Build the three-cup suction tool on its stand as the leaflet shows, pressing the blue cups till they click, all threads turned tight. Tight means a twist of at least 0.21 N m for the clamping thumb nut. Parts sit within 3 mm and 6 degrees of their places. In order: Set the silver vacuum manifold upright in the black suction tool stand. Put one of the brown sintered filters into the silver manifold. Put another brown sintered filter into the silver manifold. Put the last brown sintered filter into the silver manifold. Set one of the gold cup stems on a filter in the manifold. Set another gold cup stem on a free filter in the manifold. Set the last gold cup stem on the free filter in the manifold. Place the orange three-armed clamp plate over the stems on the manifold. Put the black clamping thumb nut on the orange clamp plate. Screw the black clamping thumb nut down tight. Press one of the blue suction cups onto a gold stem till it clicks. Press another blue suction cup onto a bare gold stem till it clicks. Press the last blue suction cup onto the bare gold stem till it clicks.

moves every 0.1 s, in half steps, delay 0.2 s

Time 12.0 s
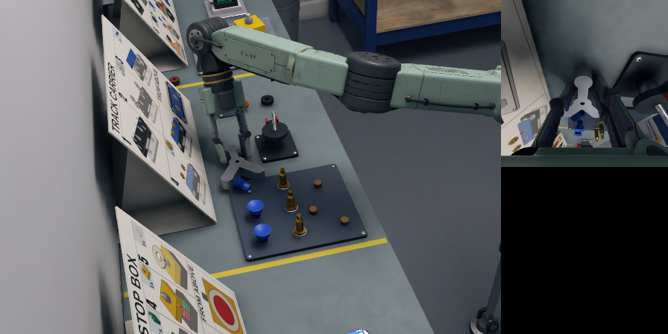C542 R468732516513590459594501533038e534675489

hold
hold
hold
hold
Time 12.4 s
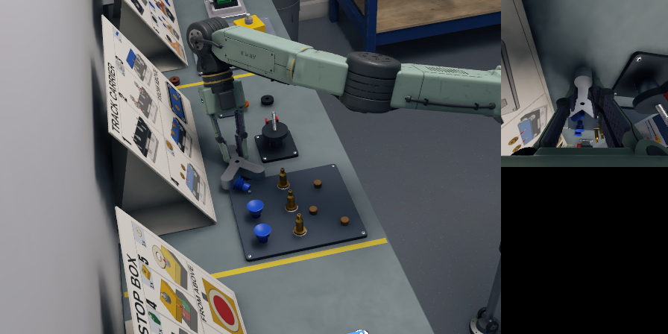C542 R468732516513590459594502533022e534675489

hold
hold
hold
R500480500
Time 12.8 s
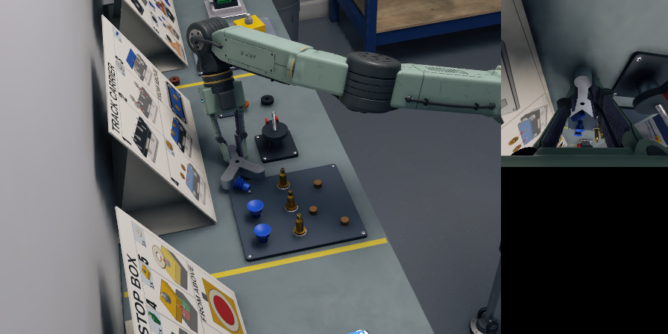C542 R468732516513590459595502533021e534675489

R500462500
R500448500499494503500
R501446497498488505500
R502450495495478509500
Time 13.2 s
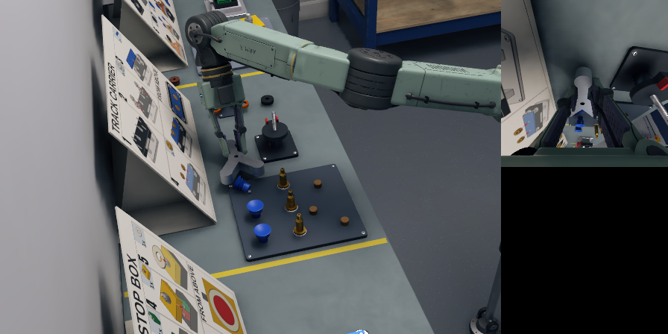C542 R468725516513590459594502534021e535672490

R502458490495472513500
R503464488494468514500
R503464483494466514500
R504466480494468514500
